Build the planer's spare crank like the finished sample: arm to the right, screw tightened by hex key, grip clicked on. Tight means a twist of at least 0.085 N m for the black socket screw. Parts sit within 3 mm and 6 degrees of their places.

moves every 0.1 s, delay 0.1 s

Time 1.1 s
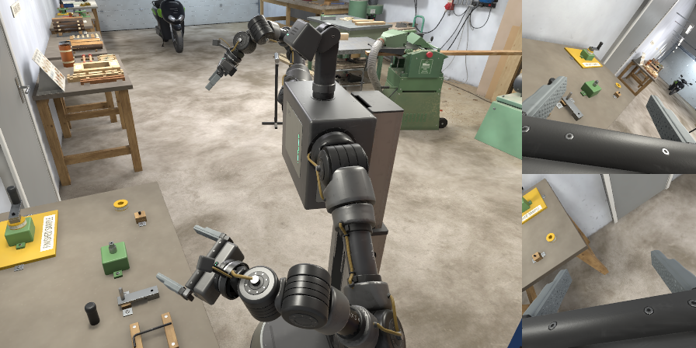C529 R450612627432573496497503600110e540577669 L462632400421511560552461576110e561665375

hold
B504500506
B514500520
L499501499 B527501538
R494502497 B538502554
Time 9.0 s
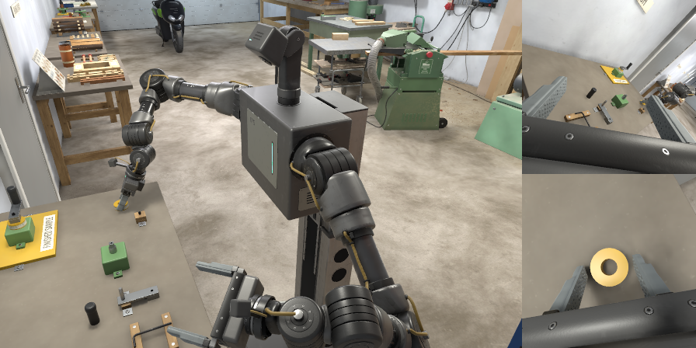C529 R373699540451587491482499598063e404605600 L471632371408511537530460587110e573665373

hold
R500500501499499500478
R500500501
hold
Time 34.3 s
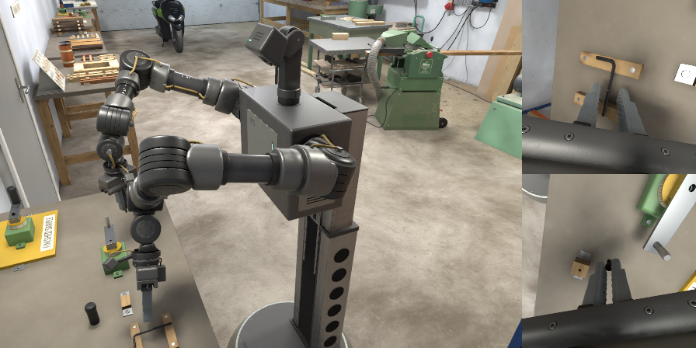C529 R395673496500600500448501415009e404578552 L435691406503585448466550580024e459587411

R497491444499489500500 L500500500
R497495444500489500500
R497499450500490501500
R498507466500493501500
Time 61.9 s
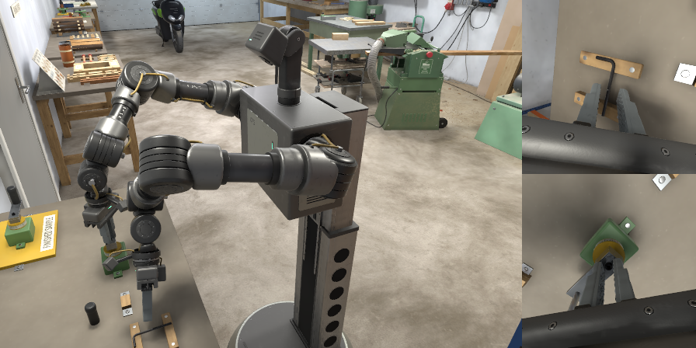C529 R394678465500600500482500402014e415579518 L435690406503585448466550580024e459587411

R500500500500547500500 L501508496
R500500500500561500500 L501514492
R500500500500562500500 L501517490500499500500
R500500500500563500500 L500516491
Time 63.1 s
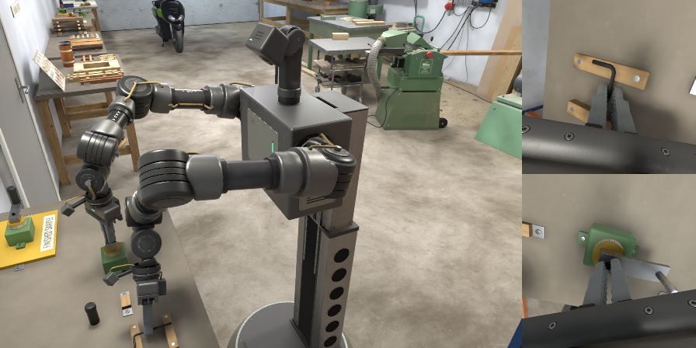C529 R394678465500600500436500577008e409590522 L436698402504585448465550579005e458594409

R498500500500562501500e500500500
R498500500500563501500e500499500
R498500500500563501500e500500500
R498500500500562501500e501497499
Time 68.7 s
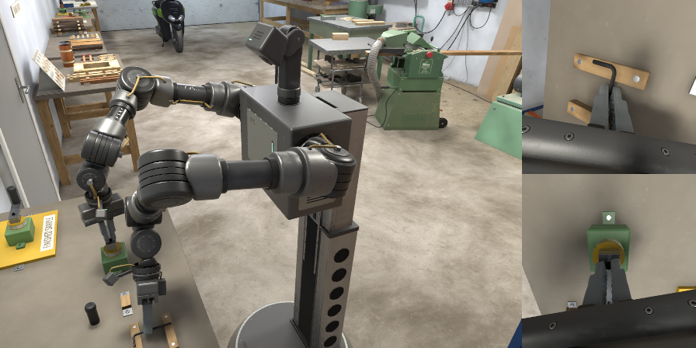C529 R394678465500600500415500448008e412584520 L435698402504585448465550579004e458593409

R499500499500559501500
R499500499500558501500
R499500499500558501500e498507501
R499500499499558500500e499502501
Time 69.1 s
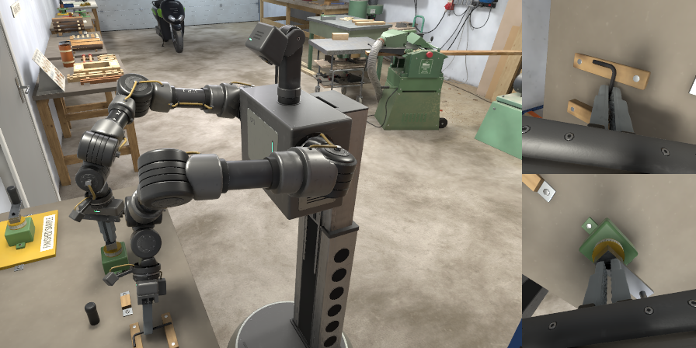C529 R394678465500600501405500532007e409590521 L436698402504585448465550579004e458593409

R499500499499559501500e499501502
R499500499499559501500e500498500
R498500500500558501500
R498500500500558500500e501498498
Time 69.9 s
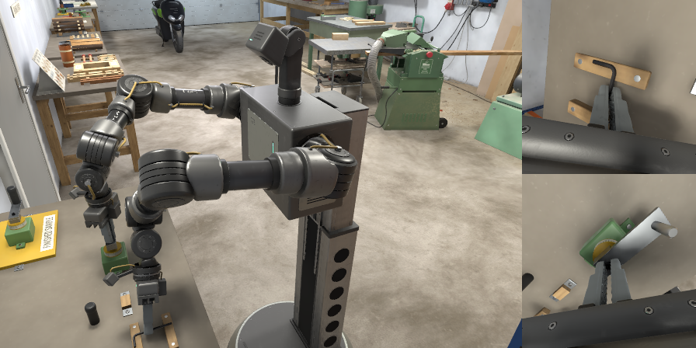C529 R394678465501600500520500598007e409590522 L436698402504585448465550579004e458594409

R498500500500559501500e501497499
R498500501501559501500e501499499
R498500501500558501500e500500500
R499500501500558500500e501498498
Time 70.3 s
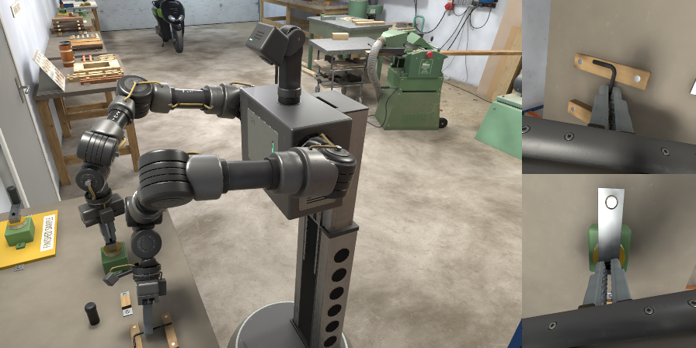C529 R394678465500600500588500547007e409590522 L436698402504585448465550579004e458593409

R499500501500559500500
R499500501501559500500e501499499
R499500501501558500500e500502500
R499500501501559501500e501499499
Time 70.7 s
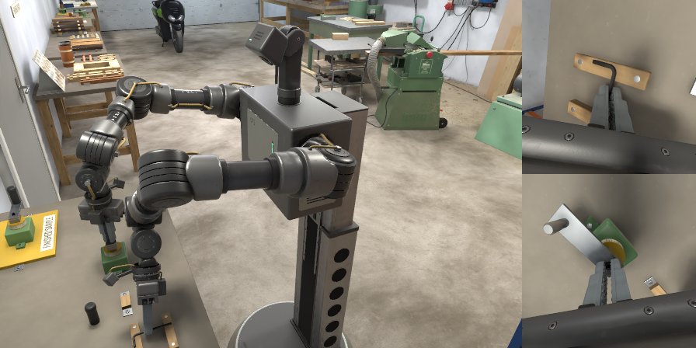C529 R394678465500600500598499481008e409590522 L436698402504585448465550579004e458593409

R499501501500555501500
R499501501500538501506
R499501501500517500517
hold
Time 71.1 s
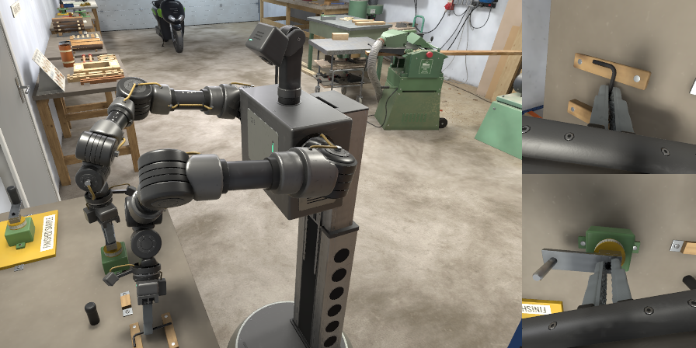C529 R394678465500600500562500422008e409592522 L436698402504585448465550579004e458593409

R500500500500500500500
hold
R501498499
R500496500
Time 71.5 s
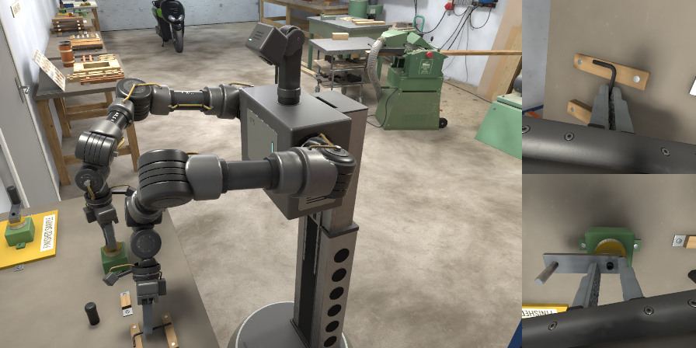C529 R394678465500600500561500421026e409592522 L435698402504585448465550579004e458593409

R500493500
R500493500
hold
hold
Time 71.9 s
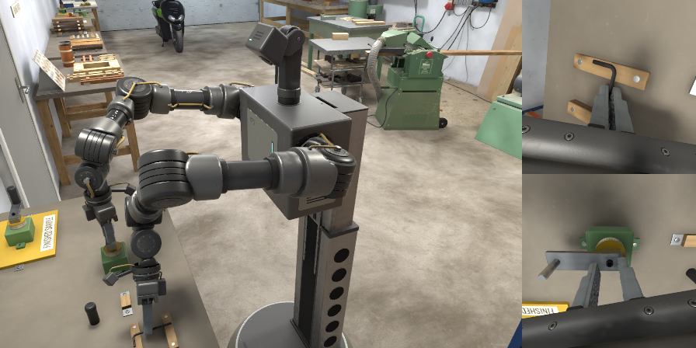C529 R394676465500600500561500421026e409590522 L435698402504585448465550579004e458593409

hold
R500492500e503488501 L500492500
R500483501500499500540e506477501 L499482502501499501500
R500471507500496502540e505470507 L495472510504497505500
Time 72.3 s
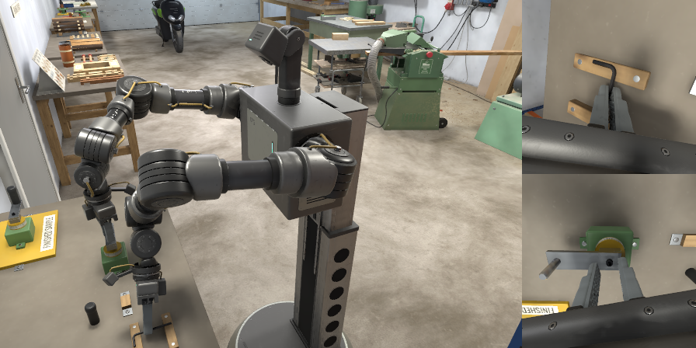C529 R394676465500600500561500421026e409589522 L435698402504585448465550579004e459593409

R500466514501491504540e503469515 L491469519508495509500
R498473523501486507527 L487475527511493512500
R496485527501484508500 L484484531512492514500
R495495529501482509500 L483491532513491515500
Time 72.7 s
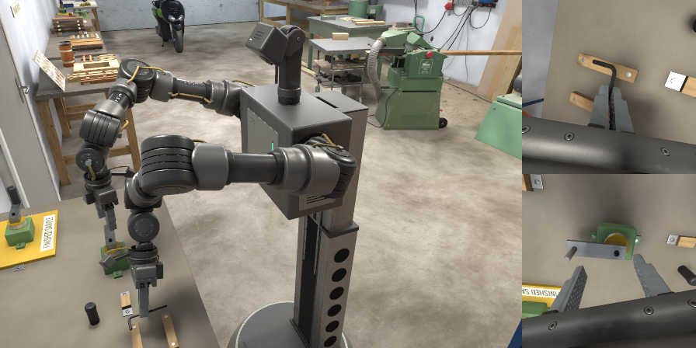C529 R394664470495600501569504428070e410578527 L433687408498589455456539581004e462584406

R495498528501482509500 L482492532513491515500e507493491
R496499528502481509500 L483492531513491515500e506494493
R497499528502482508500 L483491532513491515500
R497498529502482509500 L484491532513491515500
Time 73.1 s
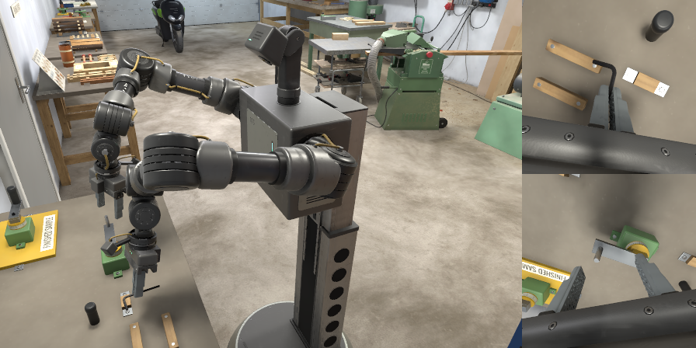C529 R391663482481598499585516450070e408572541 L425683422482594472439512579004e465581402

R497498529501482509500e498490529 L483491532513492515500
R496498528501482509500e499490530 L482491531513492516500
R496498527501482508500 L483490531513492516500
R497498528502482508500 L483490531513491515500
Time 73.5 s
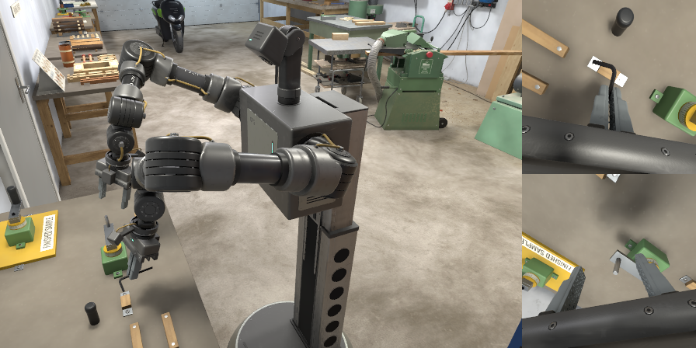C529 R390662492471596495591526469070e407569550 L419680433467593483432489572004e466581400

R497498528502481509500 L483489532513491515500
R497499528501481509500 L482489532513491515500
R497498528501482509500 L483489531513492515500
R496498528501482509500 L483489531513492516500e495507505
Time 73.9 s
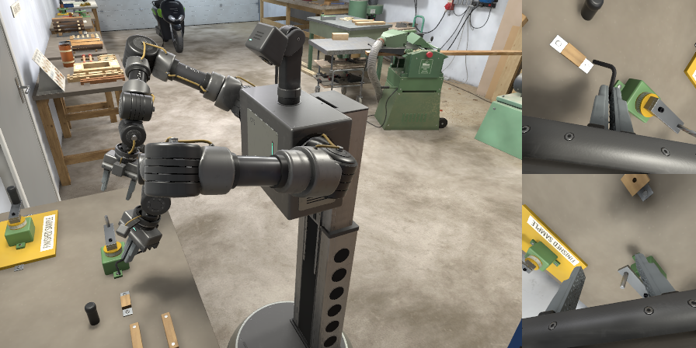C529 R389662502463592489593537493070e406569563 L412676445450587494428464560004e465584400

R497498526502483509500 L483488530513492516500e493508509
R498499521501486507500 L483488530513491516500e492507512
R499499515501490505500 L484488530513491515500
R500499508 L484489530513491515500
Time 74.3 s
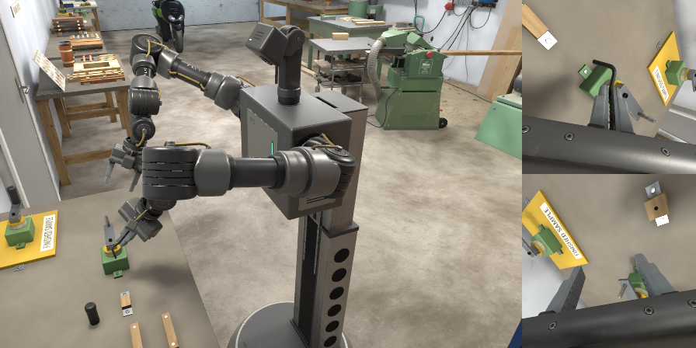C529 R388661512456587481587547514070e407570577 L405672456434575501433440543004e462587403

R500499503500498501500 L483488529513492515500
R500500500500499500500 L483488529513492516500
L484489527513492515500
L489498522510493511500e490515521
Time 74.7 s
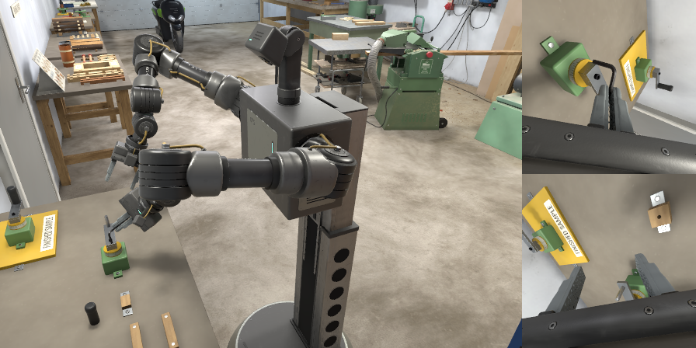C529 R387661514455587479585549518070e407571581 L399667468420560504443421524004e458592410

L493506513506496507500
L497508506502498504500
hold
hold
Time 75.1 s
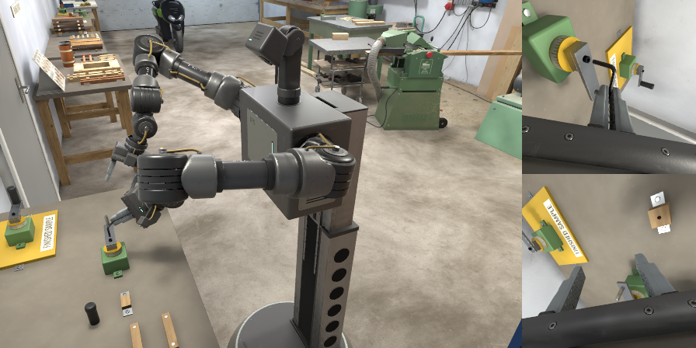C529 R387661514455587479585549518070e407571581 L395668474413550504451414513004e455597416

hold
hold
L500501500500498500500
L499502500500496500500
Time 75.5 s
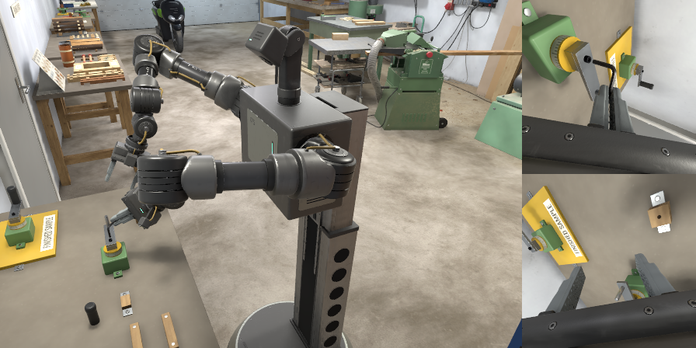C529 R387661514455587479585549518070e407571581 L395668474413549504451413513004e455598416

L498504500500494500500
L498503500500494500500
L499504500
L500503499
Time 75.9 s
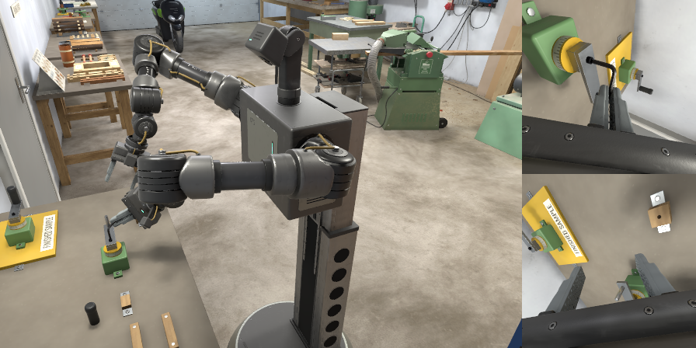C529 R387661514455587479585549518070e407571581 L395669474413549499451414509004e453600421

L501504499500502500500
L502503499500504500500
L503503499500508499500
L504503499501510499500
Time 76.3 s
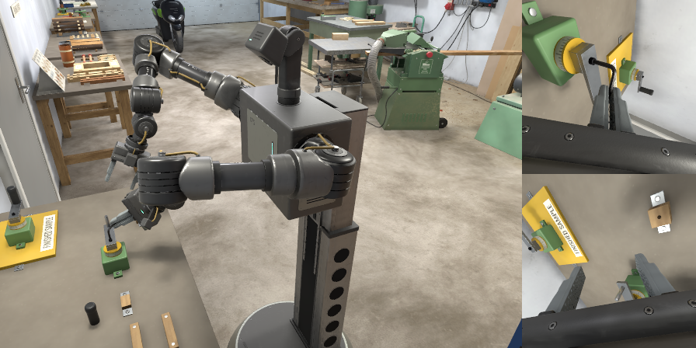C529 R387661514455587479585549518070e407571581 L395670474413549500451413510004e454601420

L505502499501512499500
L505501499500513499500e512487473
L505501499500514499500e513488473
L505501499500514499500e513491474
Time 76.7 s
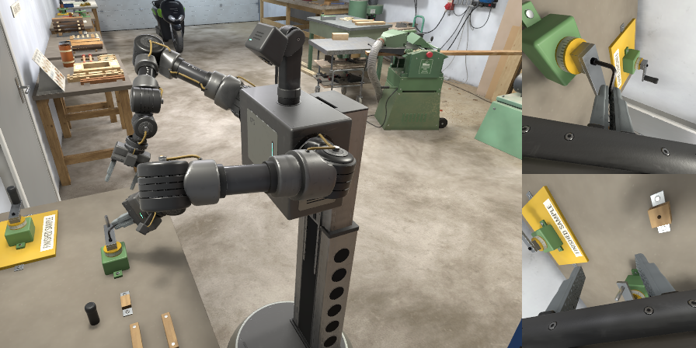C529 R387661514455587479585549518070e407571581 L396671474414549515453414518004e459596407

L505501498500514499500e513499473
L505501498500514499500e514506471
L505501498500514500500e515515469
L505500498500514500500e514512474
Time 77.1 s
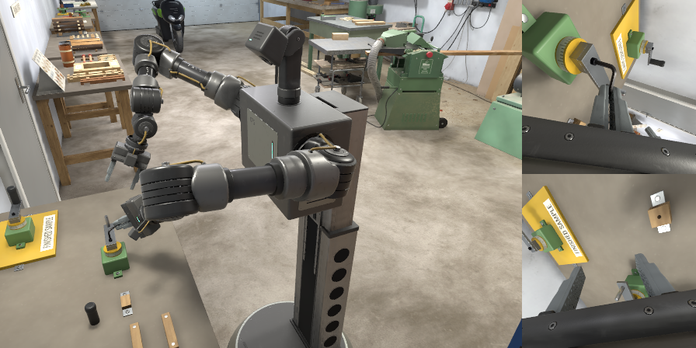C529 R387661514455587479585549518070e407571581 L398671473418550528457414525004e462597399

L505500498500514500500e512507480
L505500497499514499500e512503482
L504500497499514499500e512507482
L504500497499514500500e513511481
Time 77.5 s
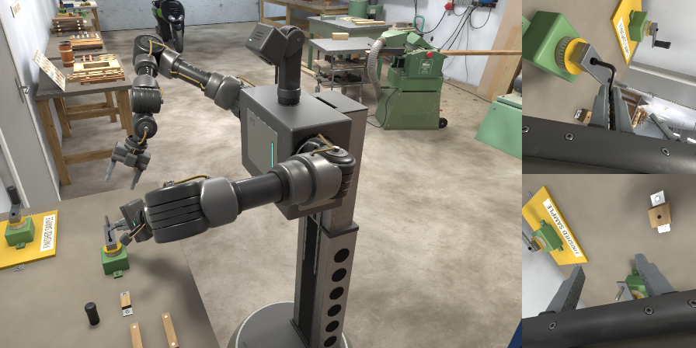C529 R387661514455587479585549518070e407571581 L399671472425549544462413533004e469601389

Re501496498 L504500497500514500500e512509483
L504500496500513500500
L503500497499509500500
hold
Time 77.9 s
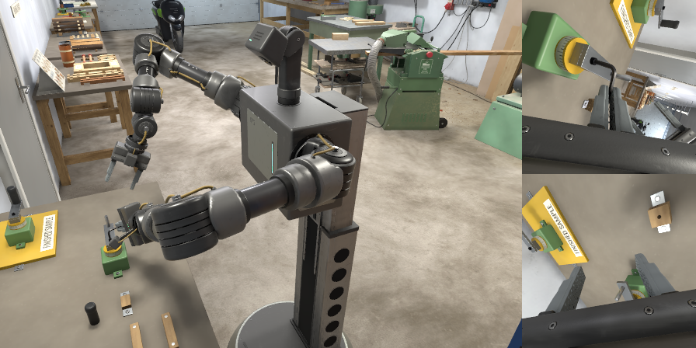C529 R387661514455587479585549518070e407570581 L400671472433549555467413538004e472604384

hold
hold
hold
L501500499499497501500
L500500500499493501500
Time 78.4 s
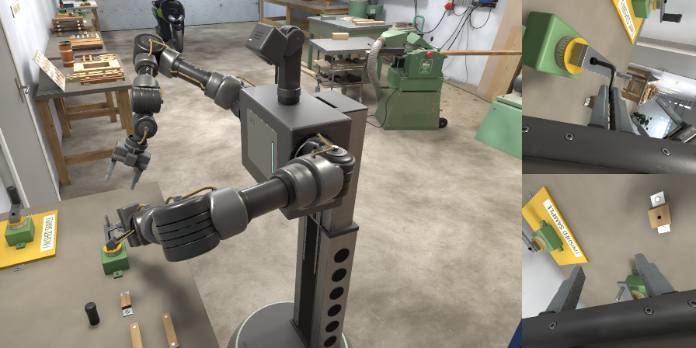C529 R387661514455587479585549518070e407570581 L400671472434550557468414539004e472604384

L500500500499493501500
hold
hold
hold
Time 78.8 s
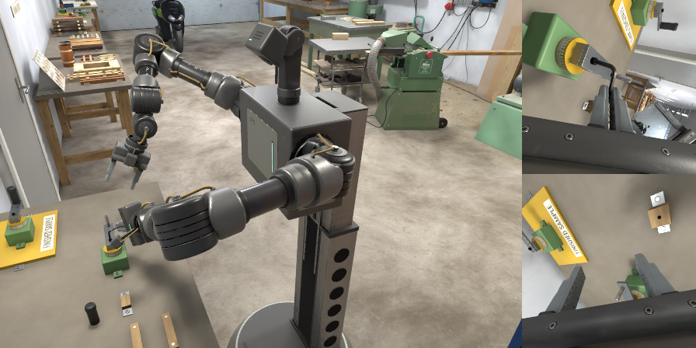C529 R387661514455587479585549518070e407570581 L400671472430549552467413537004e471604385

L501498499
L501496499
L500494499
L501491499
L501486498499500500500
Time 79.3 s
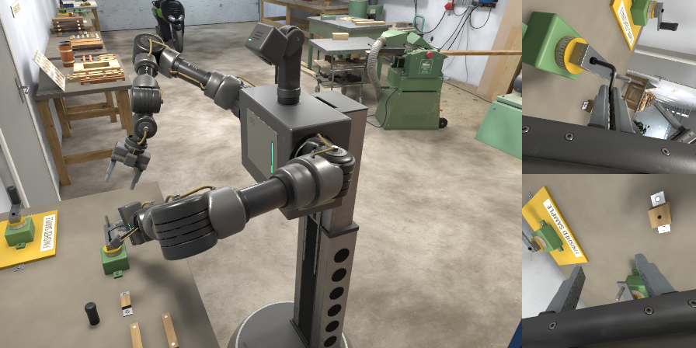C529 R387661514455587479585549518070e407570581 L400671472431550552466414537004e471603385

L503480495498501500500
L508482487492502497500e505465501
L514487477487503495500e507458502
L520503469482503491500e507458504
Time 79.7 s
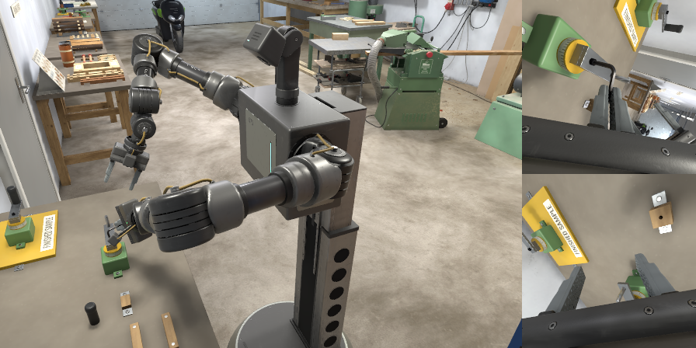C529 R387661514455587479585549518070e407570581 L401666469434556550463418543005e473592385

L518513469483503489500e504469507
L514516468482503488500e503479505
R498501500 L514516468482503487500e502483505
L516513468482503487500e500484508
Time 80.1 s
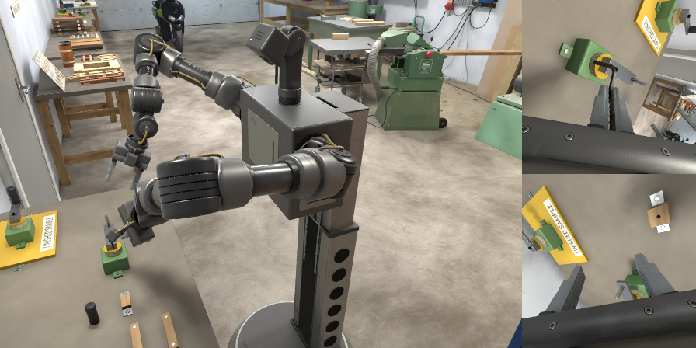C529 R387661514455587479585549518070e407570581 L408671457445575537454436562004e475583387

L518512469482503488500e499486508
L518512469482503488500e497492508
L517513469482503488500e495491511
L516513468483503488500e494491513
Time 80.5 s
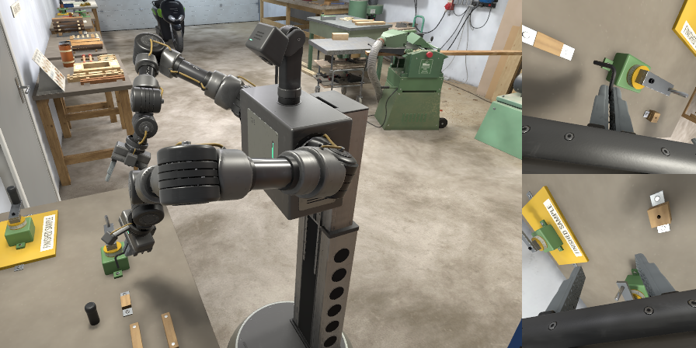C529 R388661514455587479585549518070e407570581 L414675446457588522449456574004e474580389

L516513468483503488500e493497511
L517511468482504488500e492499512
L517510468482503488500e490497517
L517510468482503488500e489498518
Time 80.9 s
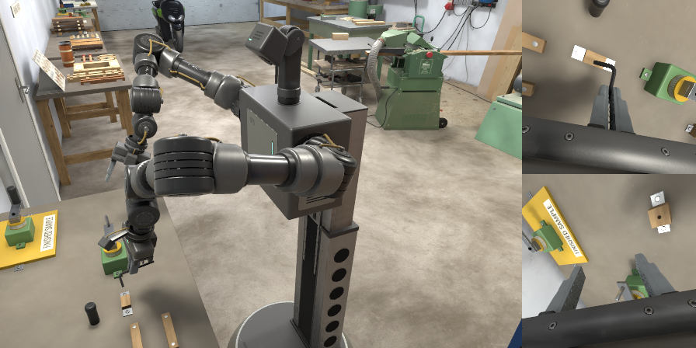C529 R388661514455587479585549518070e407570581 L421680432475597500448487584004e471577394

L516510468482503488500e489505514
L516510468483503488500
L517510468483503489500
L517510467482504489500
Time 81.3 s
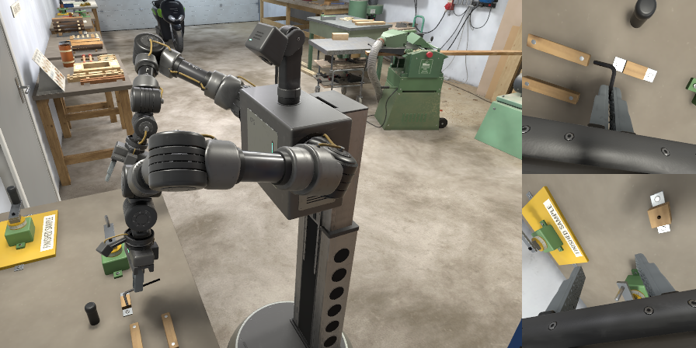C529 R387661514455587479585549518070e407570581 L427684420490597478452514586004e467579400

L517510468482504488500
L516509468482503488500
L515511469483503489500
L511520477488502492500
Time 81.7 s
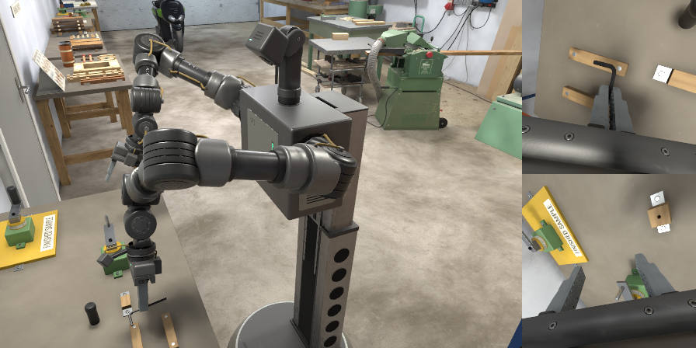C529 R388661514455587479585549518070e407570581 L433687409502591459459538583004e463582406

L507528487493501495500
L504526495
L501516499
L500506500
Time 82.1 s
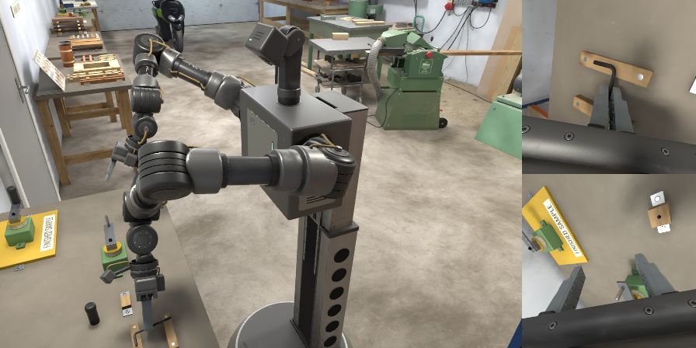C529 R387661514455587479585549518070e407570581 L436696402508585449464551578004e458591411

hold
hold
hold
L500500500500500500500
hold
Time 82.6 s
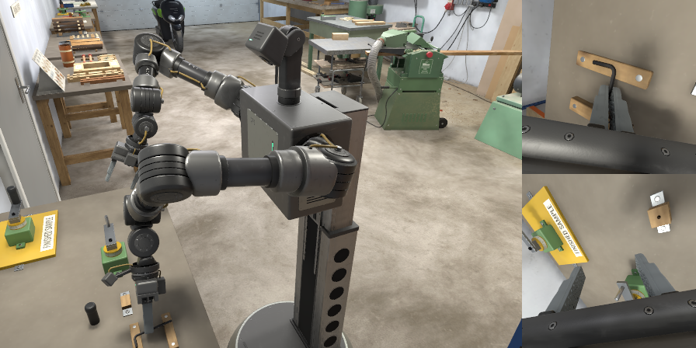C529 R388661514455587479585549518070e407570581 L436697402507585448464551578004e458592411

hold
hold
L500500500500500500511
hold
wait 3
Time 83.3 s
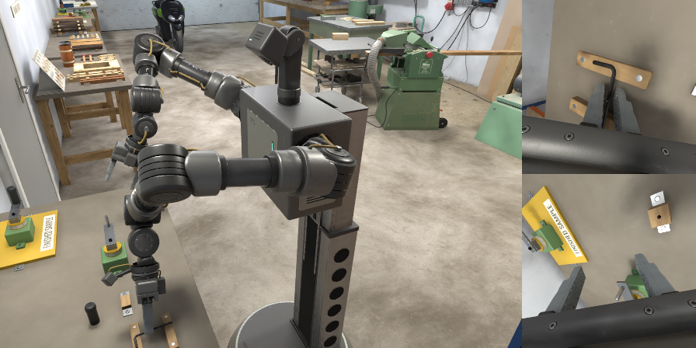C529 R387661514455587479585549518070e408570581 L436697402507585448464551578015e458592411

L500496503501500500500
L499490508501500500531
L493479514502502502500
L486471518504504506500
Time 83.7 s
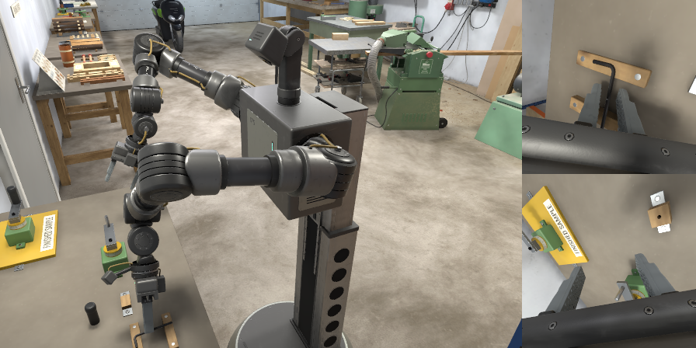C529 R387661514455587479585549518070e408570581 L436695404507585448464550578037e458589412

L478472516507506510500
L474479511509508513500
L472486506510509514500
L470487506511509515500e518496466
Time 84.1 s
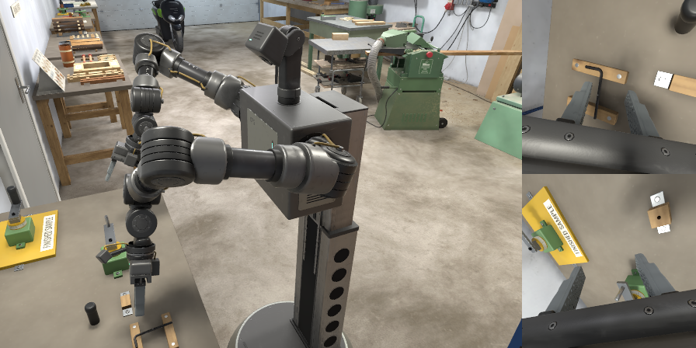C529 R388661515455587479585549518070e407570581 L429686409494589455465540584046e461582409

L470487506511509516500e519505461
L471487507511509516500e520511460
L471486506510509515500e520509464
L471486506510509515500e519508469
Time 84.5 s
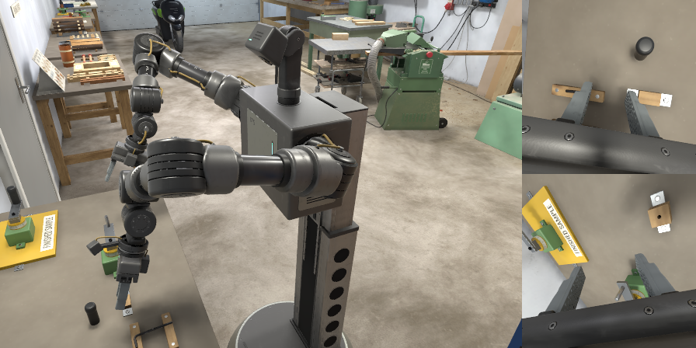C529 R387661514455587479585549518070e408571581 L416681412468591472470519594046e470583392

L470492506510508515500e516510474
L470502505509508514500
L477511503507505510500
L486516500
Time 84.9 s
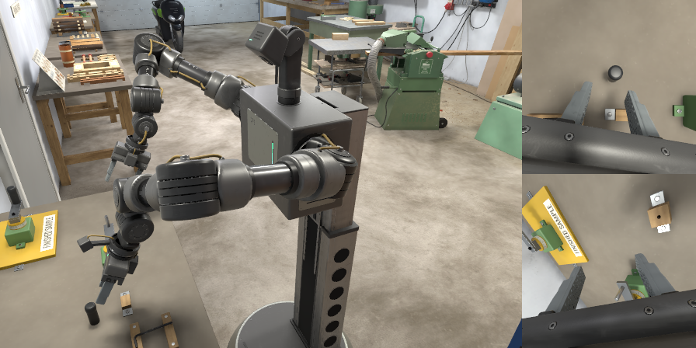C529 R388661514455587479585549518070e407570581 L406678414451586485477504597046e475586385

L494514500501501501500
hold
hold
hold
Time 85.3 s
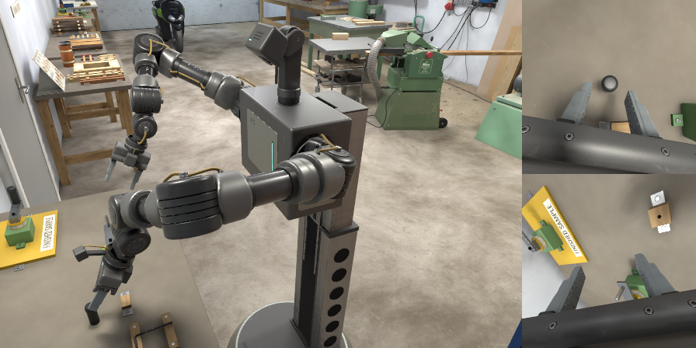C529 R387661514455587479585549518070e407570581 L402683414448585489480500598046e475591383

hold
L499505499500500500492
L497511499
L495518499
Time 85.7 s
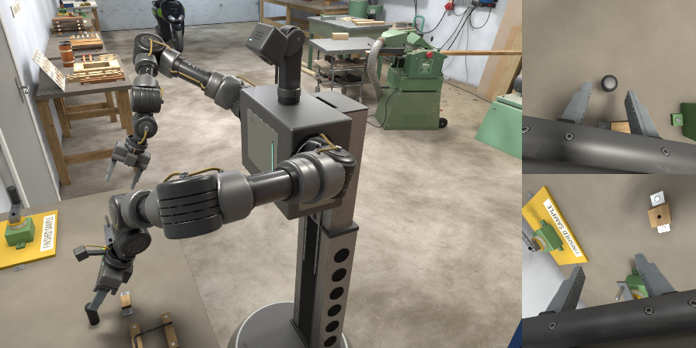C529 R388661514455587479585549518070e407570581 L402683414448584489480500598041e475592383

L494522499
L493525499500500501500
L493525499
L494521499
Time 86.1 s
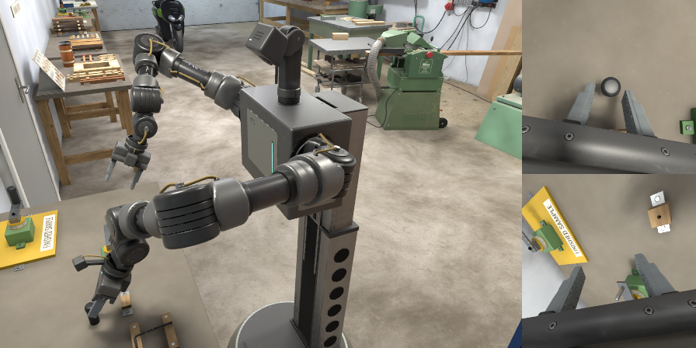C529 R387661514455587479585549518070e407570581 L399691413448584489480500598038e473598384

L496515499
L498508500
L499503500
L500500500
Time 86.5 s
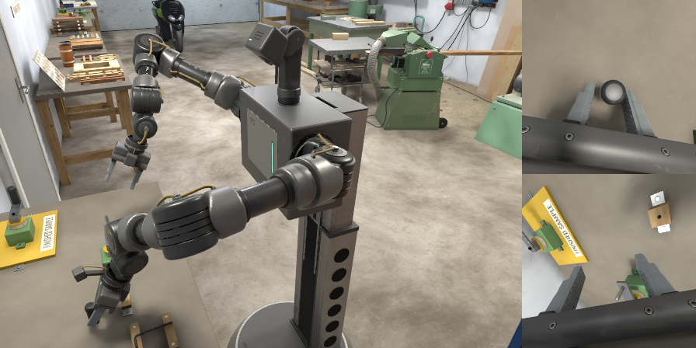C529 R387661514455587479585549518070e407570581 L398698413447584489480500598038e471603385

L500499500500500500462
hold
hold
hold
